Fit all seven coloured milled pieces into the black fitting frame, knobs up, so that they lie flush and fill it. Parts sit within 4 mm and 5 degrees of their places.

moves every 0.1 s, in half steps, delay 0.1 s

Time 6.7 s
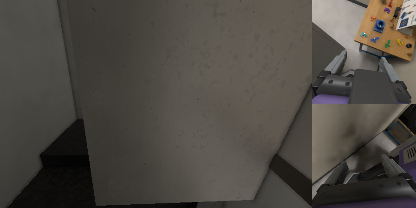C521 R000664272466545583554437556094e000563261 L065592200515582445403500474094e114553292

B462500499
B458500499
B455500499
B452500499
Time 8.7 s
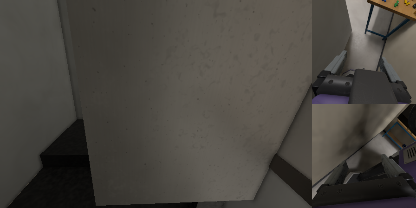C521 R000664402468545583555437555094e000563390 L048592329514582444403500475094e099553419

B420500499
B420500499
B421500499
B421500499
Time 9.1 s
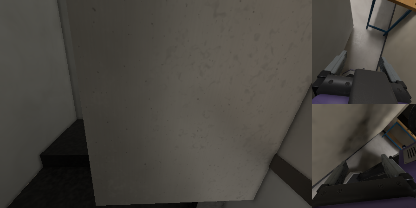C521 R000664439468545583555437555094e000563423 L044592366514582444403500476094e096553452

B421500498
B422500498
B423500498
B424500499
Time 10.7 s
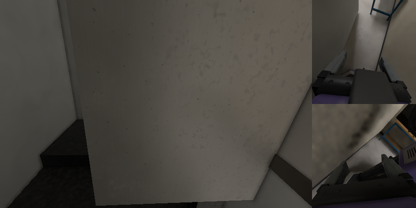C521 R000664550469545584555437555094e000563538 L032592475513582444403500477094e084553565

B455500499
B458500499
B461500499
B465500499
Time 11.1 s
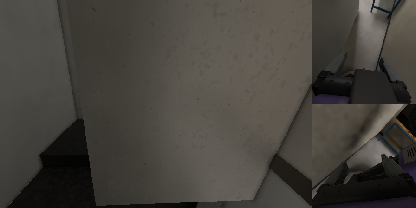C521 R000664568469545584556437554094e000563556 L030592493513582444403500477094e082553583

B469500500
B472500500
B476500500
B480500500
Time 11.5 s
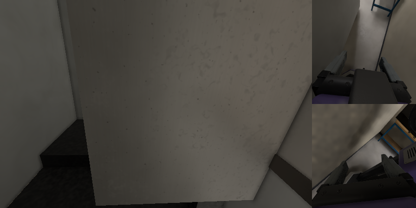C521 R000664580469545584556437554094e000563568 L029592505513582444403500477094e081553595

B484500500
B488500500
B492500500
hold
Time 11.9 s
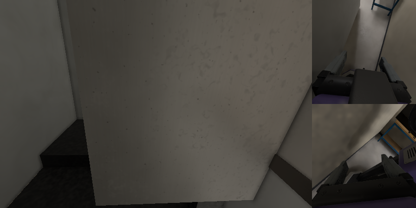C521 R000664585469545584556437554094e000563573 L028592511513582444403500477094e080553600

hold
hold
B499500500
B497500500
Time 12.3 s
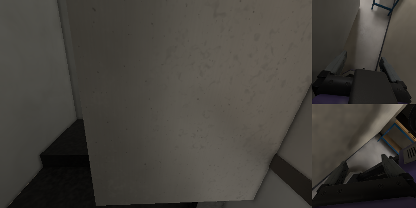C521 R000664585469545584556437554094e000563573 L028592510513582444403500477094e080553600

B494500500
B489500500
B485500500
B480500499
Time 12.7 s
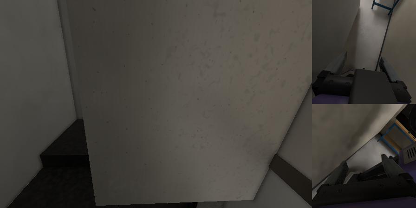C521 R000664589469545584556437554094e000563577 L028592514513582444403500477094e080553604

B476500499
B472500499
B469500500
B464500500
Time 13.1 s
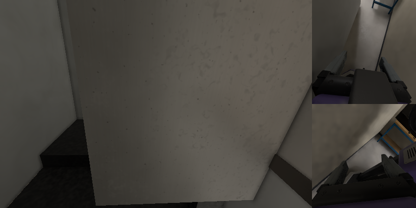C521 R000664600469545584556437554094e000563589 L027592526513582444403500477094e079553615

B460500500
B457500499
B454500499
B450500499
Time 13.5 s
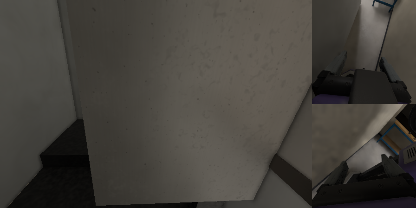C521 R000664618469545584556437554094e000563606 L025592543513582444403500477094e077553633

B446500500
B443500500
B440500499
B438500499
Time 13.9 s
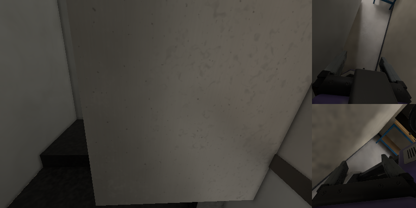C521 R000664642469545584556437554094e000563630 L023592567513582444403500478094e075553656

B435500499
B433500500
B430500500
B428500500
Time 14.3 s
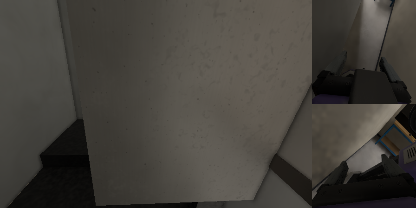C521 R000664669470545584556437554094e000563657 L020592594513582444403500478094e073553684

B426500499
B425500499
B424500499
B423500499
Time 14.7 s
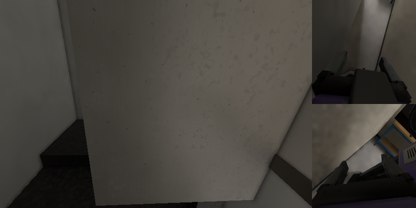C521 R000664701470545584556437554094e000563689 L017592626513582444402500478094e070553715

B422500499
B421500499
B421500500
B421500500
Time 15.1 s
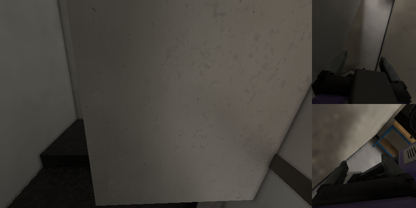C521 R000664734470545584556437554094e000563722 L015592658513582444402500478094e068553748

B421500500
B421500499
B422500499
B423500499
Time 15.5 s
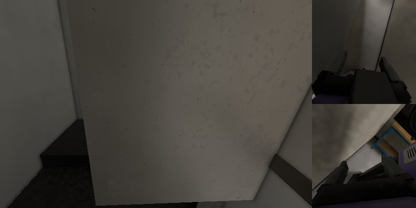C521 R000664767470545584556437554094e000563754 L012592691513582444402500478094e065553780

B423500499
B424500499
B426500499
B428500500
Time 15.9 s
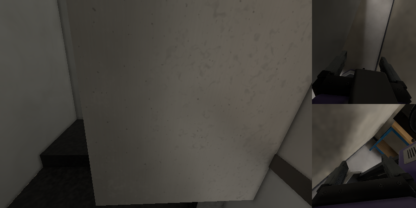C521 R000664798470545584556437554094e000563786 L009592723512582444402500478094e062553812

B430500500
B432500500
B435500499
B437500499
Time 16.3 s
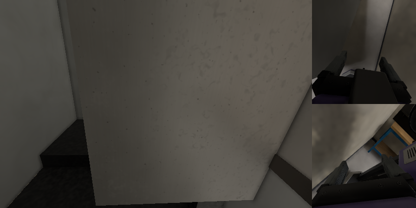C521 R000664827470545584556437554094e000563815 L007592751512582444402500478094e060553840

B440500499
B442500500
B445500500
B449500500
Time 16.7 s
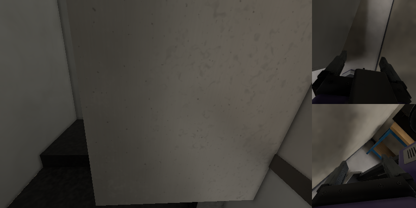C521 R000664851470545584556437553094e000563839 L005592776512582444402500479094e058553865

B452500499
B456500499
B459500500
B463500500
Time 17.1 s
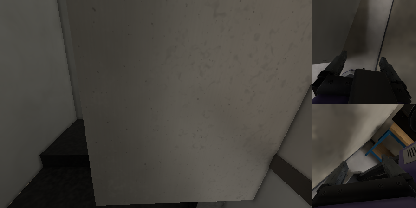C521 R000664870470545584557437553094e000563858 L003592795512582444402500479094e057553883

B467500500
B471500500
B475500500
B479500500
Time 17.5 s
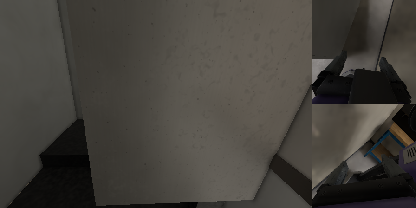C521 R000664884470545584557437553094e000563871 L002592808512582444402500479094e056553896

B484500500
B488500500
B492500500
hold
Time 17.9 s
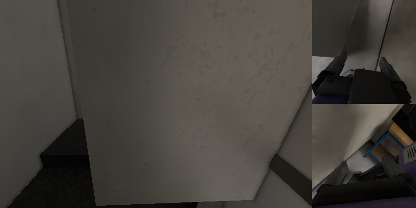C521 R000664889471545584557437553094e000563876 L002592813512582444402500479094e056553901

B499500503
B499500508
B498500516
B498500523
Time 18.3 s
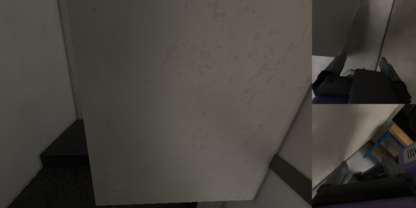C521 R000664887469545584555437554094e000563876 L004592813513582444403500477094e056553903

L503498503 B497500530
B497500537
R501500499 L503500500 B496500544
B495500550
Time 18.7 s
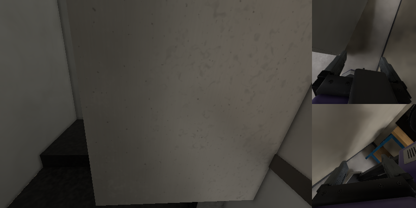C521 R000664882460545580550437560094e000563872 L017592816519582446406500467094e060553911

B494500555
B494500560
B494500566
L501500501 B493500571
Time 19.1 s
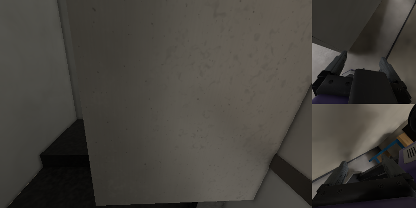C521 R000664875447545572539437567094e000563867 L038592825528582450413500451094e064553926

B493500575
B492500578
B492500581
B492500584
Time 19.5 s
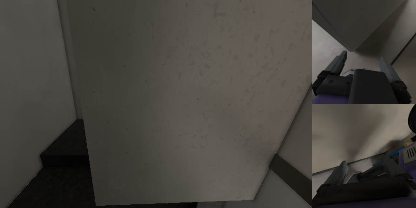C521 R000664868433545559523437574094e000563864 L063592842538582457426500433094e065553946

R500500500 B492499587
B491499588
L501500501 B491499589
B491499589
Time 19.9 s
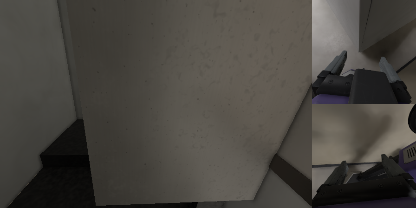C521 R000664865420545540503437578094e000563865 L085592866548582468445500417094e061553967

B491499589
B491499587
B492499585
B492499583
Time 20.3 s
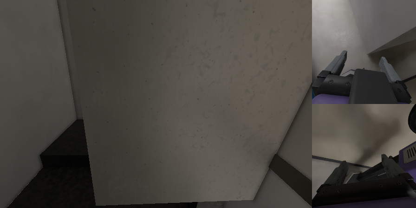C521 R000664867413545518484437576094e011563871 L100592896554582481468500405094e052553987

B492499581
B492499578
B493499574
B493500569
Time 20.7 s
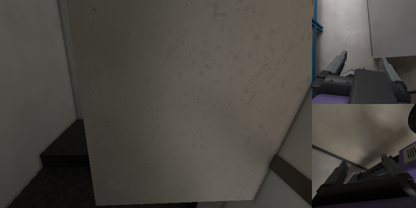C521 R011664873411545498467437570094e026563880 L107592925557582494490500401094e039553999

L500500497 B494500564
B494500559
B495500554
B495500548
